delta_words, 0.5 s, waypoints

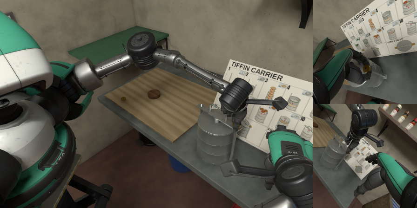R 221 428 319, 14 92 36, 34 -39 86, 96, tips 15 -12 123, 21 106 124, 4 106 125, -13 107 122, -28 104 102. L 211 501 522, 1 100 3, -35 4 -94, 25, tips 15 -27 124, 24 -67 125, 6 -67 125, -10 -40 64, -21 -39 58. Base. Camera 706, -6 60 80, 99 10 0

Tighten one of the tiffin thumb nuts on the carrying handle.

R right 0t500500500i500500500r500500500 L left 1 up 1 near 1 ccw 21 close 21t503468488i498516495m499517493r500500498l500500499 B500500500
